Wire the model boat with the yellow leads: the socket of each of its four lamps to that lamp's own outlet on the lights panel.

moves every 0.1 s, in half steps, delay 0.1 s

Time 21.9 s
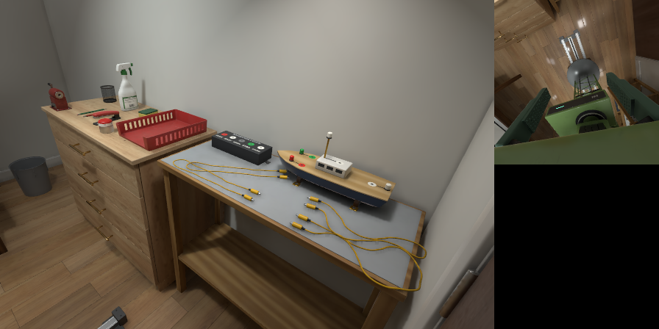C528 R359517373500600500571500429104e307364322

hold
B502500495
B507500484
B514500468
B521500452
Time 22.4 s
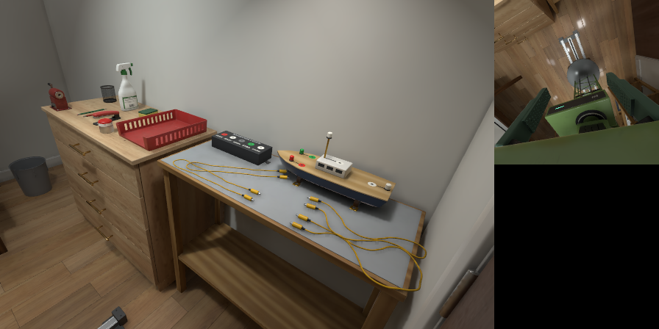C528 R362517373500600500569500427104e308364323

B526501440
B529503433
B530504430
B529505430
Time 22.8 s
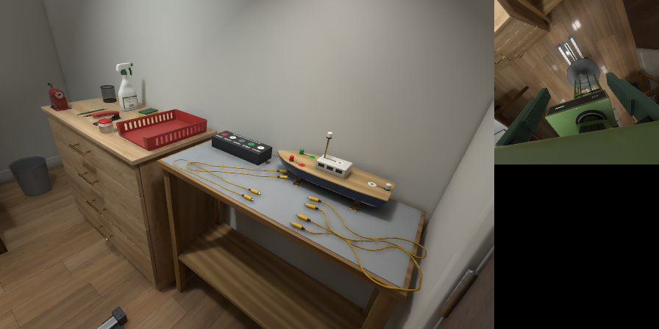C528 R380517368500600500555500416104e317364328

B526507435
B521507445
B516505458
B510503472
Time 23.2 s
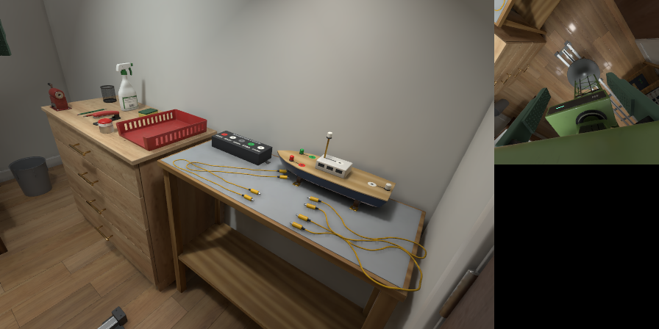C528 R396517361499600500539500408104e327364333

hold
hold
hold
hold
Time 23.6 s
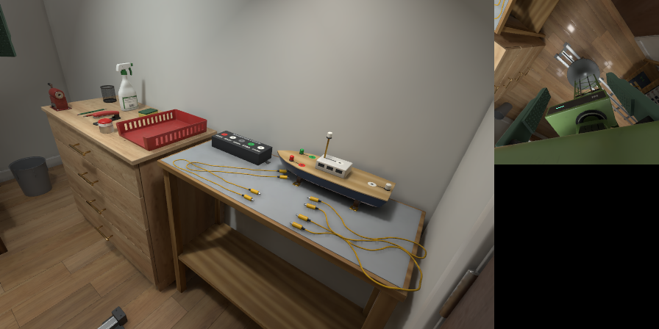C528 R398517359500600500535500407104e329364334

hold
hold
R514502505500498500500
R531506515498494500500
R552512525496488500500
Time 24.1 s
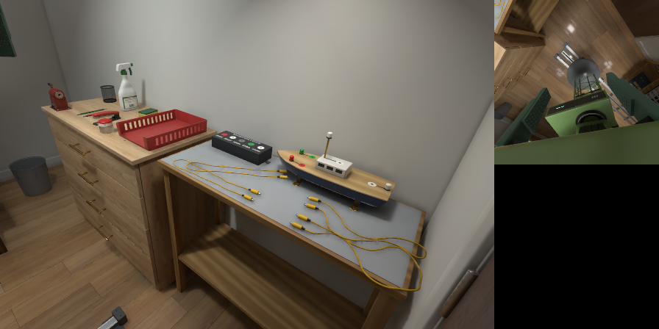C528 R399517359500600500536500407104e330364334

R569514533496482498500
R587516538494472495500
R596520543491464493500
R600522546489458491500
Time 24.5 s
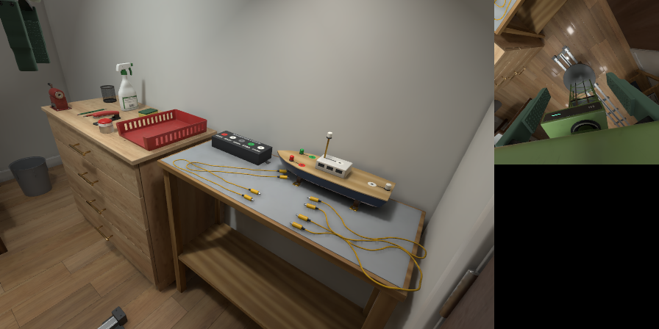C528 R413519366501600496548496413104e345366341

R602520546489454489500
R602518546489452489500
R602520548489452489500
R602520548491454489500
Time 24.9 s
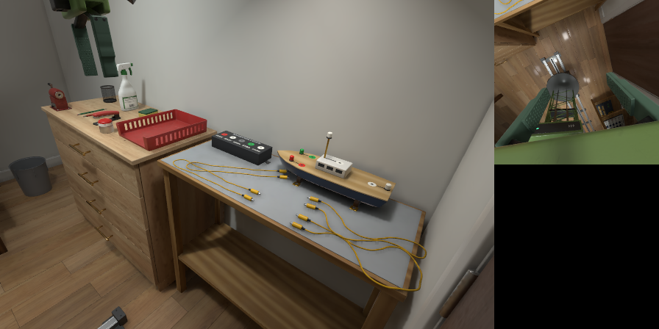C528 R434524375510599490573486434104e363371351

R602520546491458487500
R600518544491462487500
R596518545493468489500
R583514538495478491500
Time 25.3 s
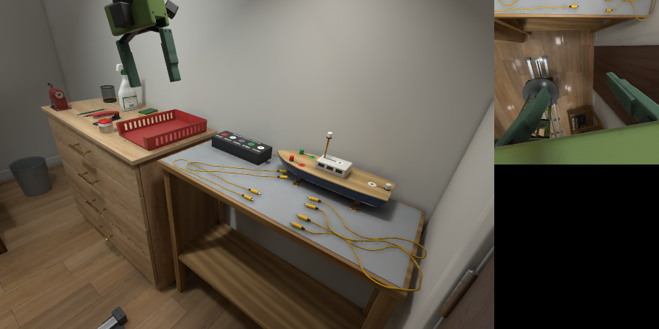C528 R456528385521597488589476461104e378377360

R567512530499486494500
R544508520500492496500
R527504511500496496500
R512500505
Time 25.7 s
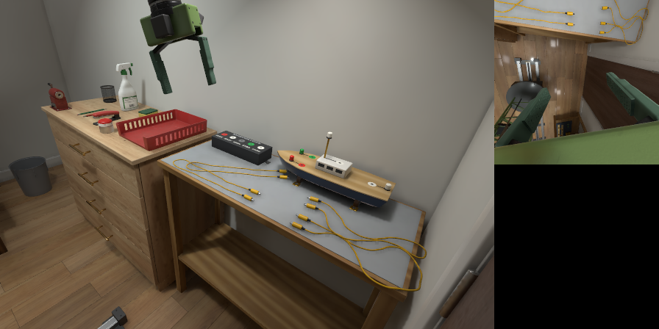C528 R470531392526596488592472472104e388382365

R504500502
hold
hold
hold
R507510509498498500496
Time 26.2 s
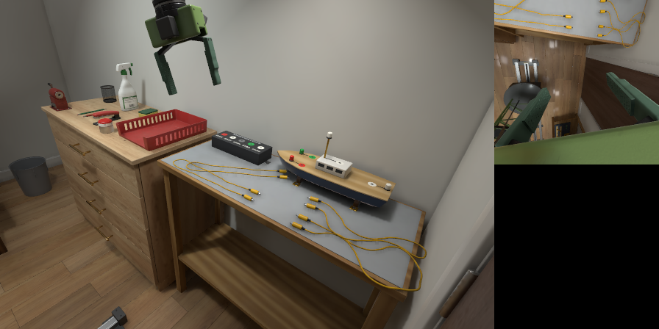C528 R472531393527595489592470473104e389382366

R516524520496494502485
R529542535490486501500
R540554544486478501480
R549564555480468498500
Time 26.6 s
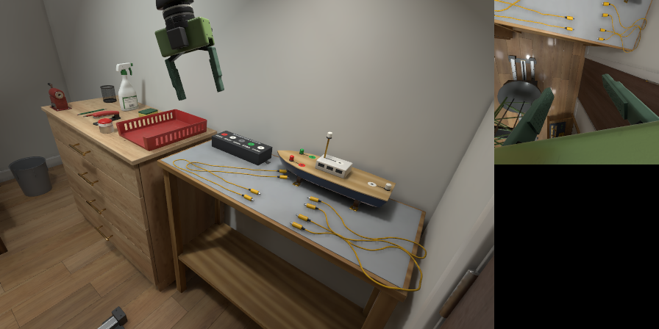C528 R476537398528595486593470481087e394386371

R553572561474460498481
R552572563470452495500
R555572561467448493483
R555568557467446491500
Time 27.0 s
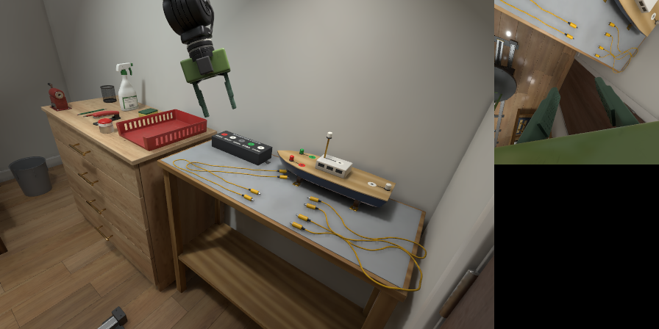C528 R488552411535591477593468517061e408399386

R553566559467444491485
R551564557467442489500
R551564557469442489490
R551564557469444487500
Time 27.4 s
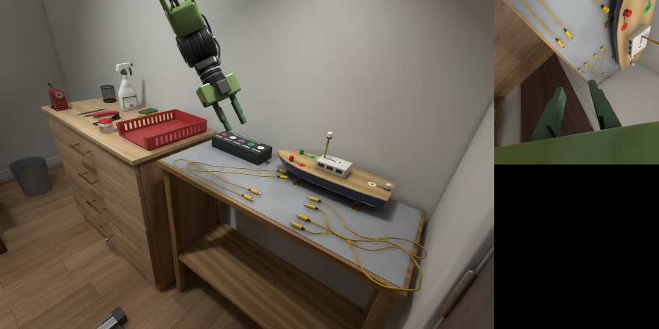C528 R499567423551582474575472560039e418414402

R551562557471444487500
R553566561473442487500
R554568563473440487500
R556572568475442486500
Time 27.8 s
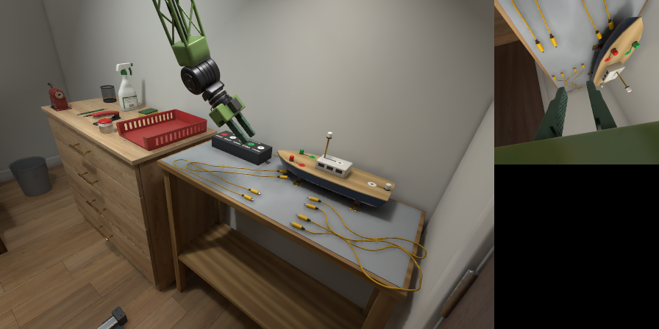C528 R510581435567572482542483589035e426429414

R556574570479444484500
R556574570483448486500
R558574570487454487500
R556574566491462487500
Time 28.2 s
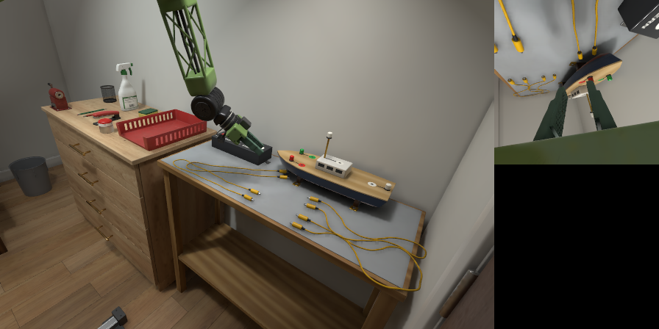C528 R523598452578562502499497600035e439452423

R555574559495470489500
R552564545499480492500
R545550530501488494500
R531534515
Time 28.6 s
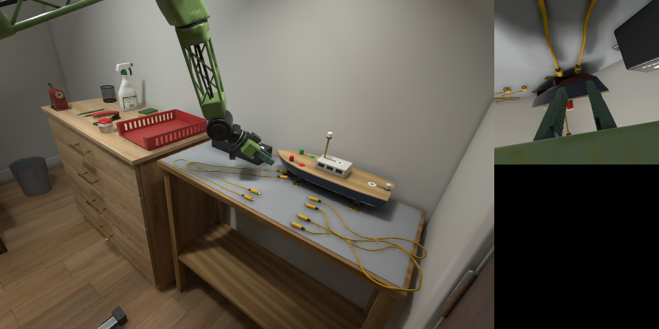C528 R534613463580558513484500599035e447469426

R520520506
R510508501
hold
hold
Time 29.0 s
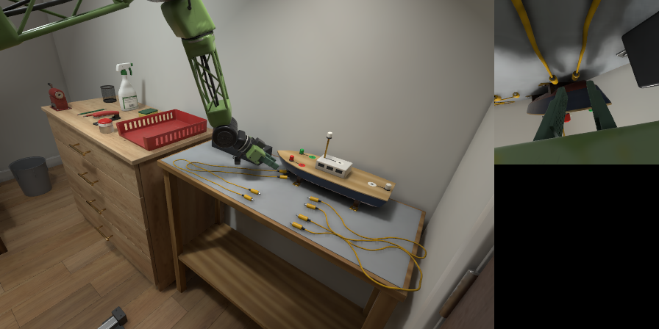C528 R536615463581558514483500599035e448473427

R500500500
hold
hold
hold
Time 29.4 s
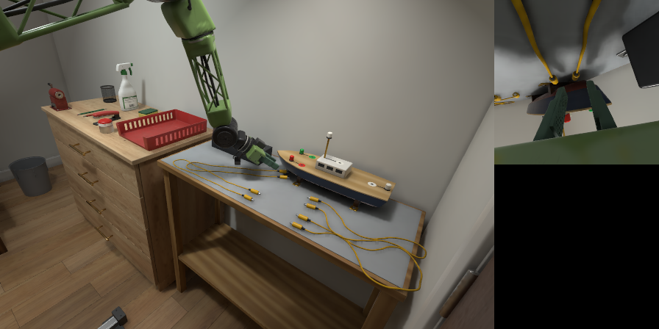C528 R536615463581558514483500599035e448473426

R510508501500500500494
R520516502500500500490
R528524505
R531524507500498500500
R529526507
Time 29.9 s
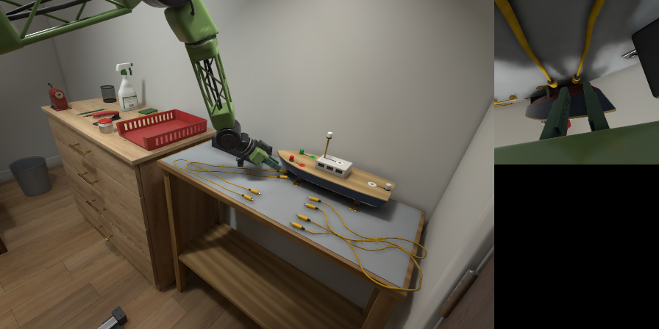C528 R540618464581557514483500599025e450477426

R528520505
R518510504
R510506501
R504504500
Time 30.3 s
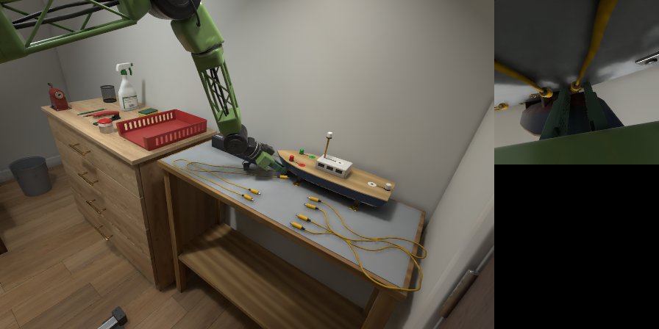C528 R545622465580558515482500598025e453482426

hold
hold
R500500500500500500476
hold
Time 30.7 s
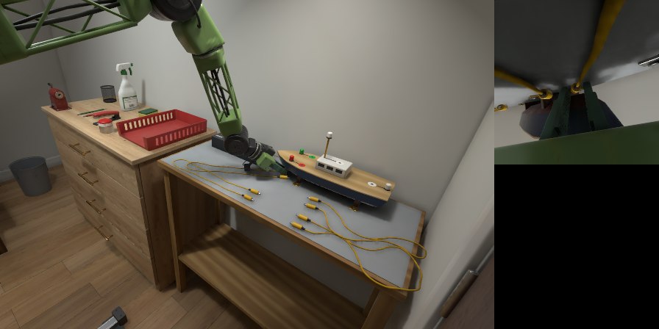C528 R546623465580558515482500598025e453483426

hold
hold
hold
hold
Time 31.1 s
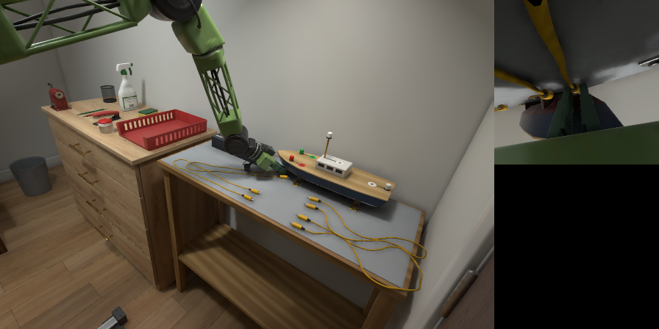C528 R546623465580558515482500598013e453483426

R496492500
R488478499
R480464496
R476456496
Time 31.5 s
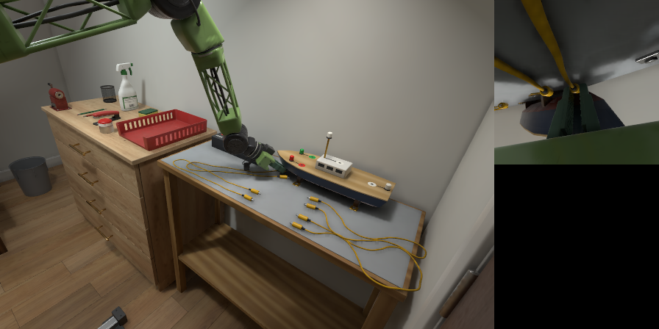C528 R545621465580558515482500598013e452481426

R482458498
hold
R500492502
hold
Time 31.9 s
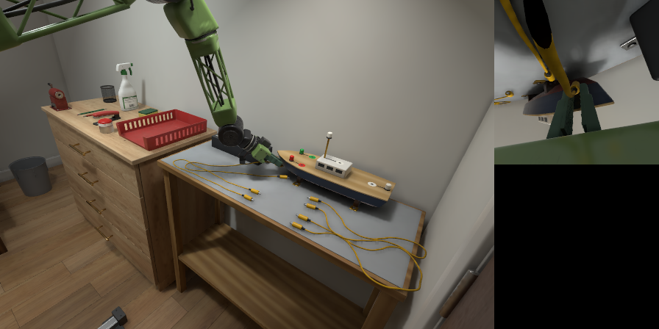C528 R541615464580558515482500598013e450474425

hold
R497486506502502498500
R493472511504504498500
R482466524512516501500
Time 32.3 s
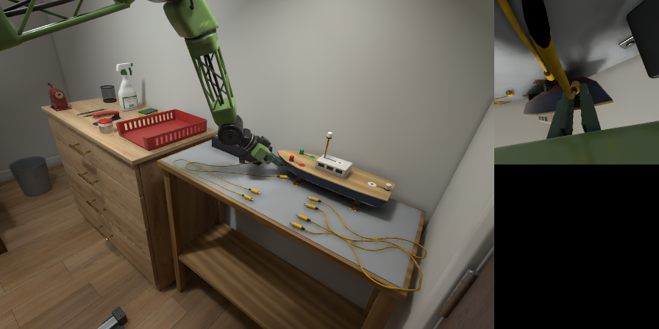C528 R540612465580558514484499599013e448472426

R475468532522532506500
R473480534529544509500
R475484530533550511500
R478486524535552511500
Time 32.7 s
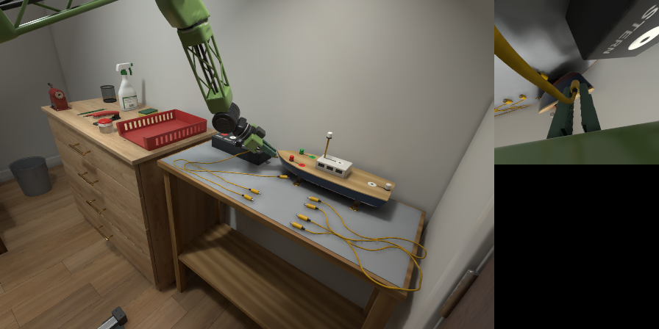C528 R535608471580560505508482598013e443469431

R478488524535550509500
R478490520535550509500
R480492520537550512500
R480492518537550512500
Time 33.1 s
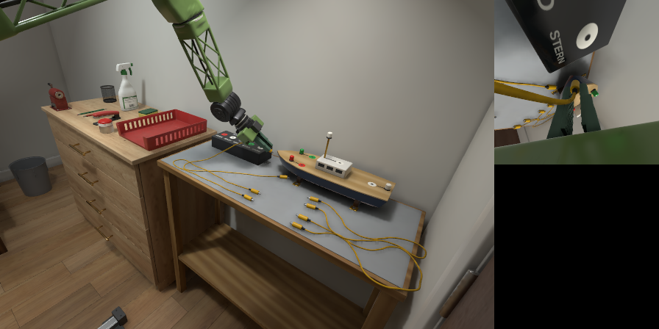C528 R530605476573568491549457576013e436467437

R482494516537550512500
R482494516537550512500
R482492518537550512500
R482492518537548512500
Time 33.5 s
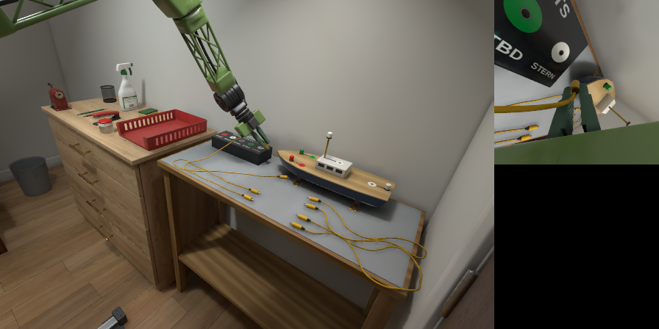C528 R527604479564575486572447545013e434466438

R482494518537548514500
R482494518537550514500
R482492520537550514500
R482492520537548514500
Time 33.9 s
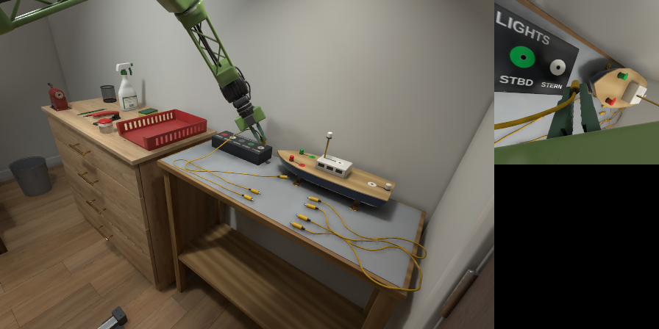C528 R523602483552584486585448500012e433464438

R482492520537548516500
R480492520535550515500
R480492522535550517500
R480492524535550517500
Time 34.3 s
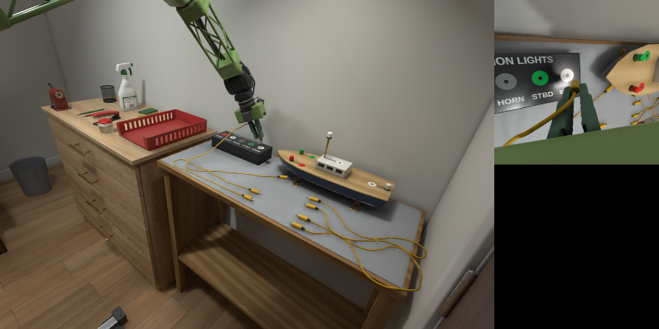C528 R519600488539592493582462457012e434462436

R477494526534548519500
R473494530532548519500
R471496533530546519500
R473510534525536516500
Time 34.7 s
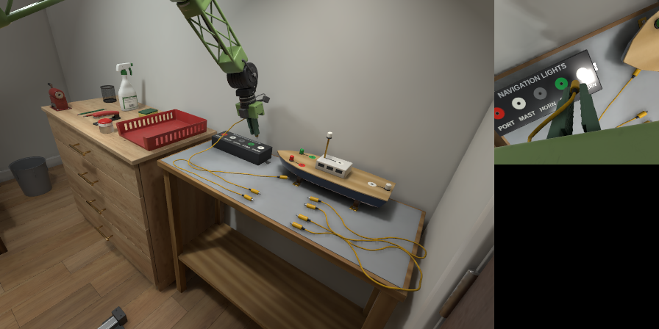C528 R513599495524597506560490421012e434459434

R477524528517524512500
R488528517507512507500
R495522506
R500514500
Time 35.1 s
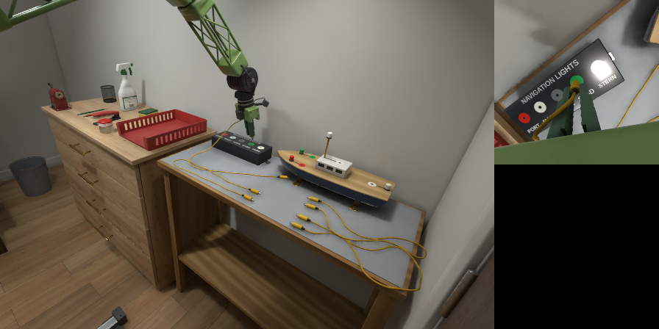C528 R510603499519597511551499414012e435462435

hold
hold
hold
hold
R498500498500500504500
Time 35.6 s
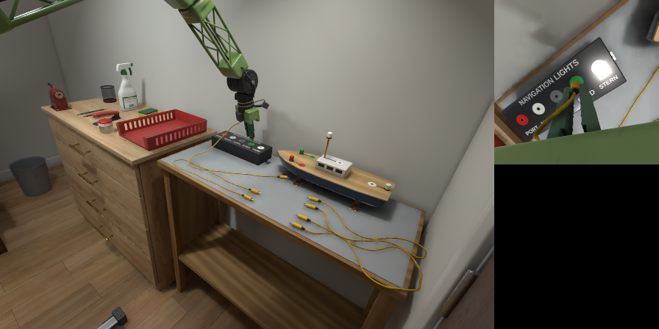C528 R510605499519597511551499414012e435463435

R496500498497500510500
R496502498495500514500
R496502500493500513500
R496500500495500510500
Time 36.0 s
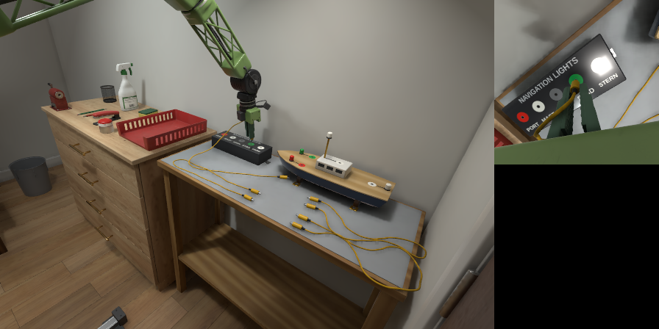C528 R509605498511599507551501414012e437466435

R498500500497500506500
hold
R500502500500500502500
hold
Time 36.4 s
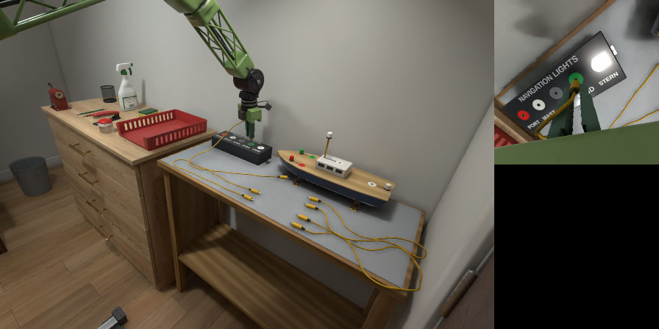C528 R509605498509599506551501414012e438467435

hold
hold
R500504500
R500510500498500498500
R500514502
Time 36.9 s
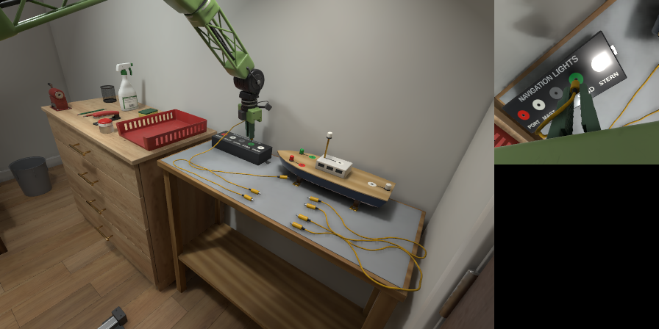C528 R509605498508599506551501414012e438467436

R500514502
R500512500
R500514500
R500518500
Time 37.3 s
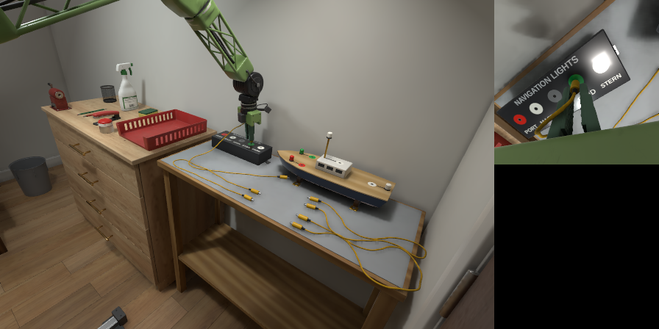C528 R509608499509599506551500414012e438469436

R500524500
R500526500
R500530500
R500532500
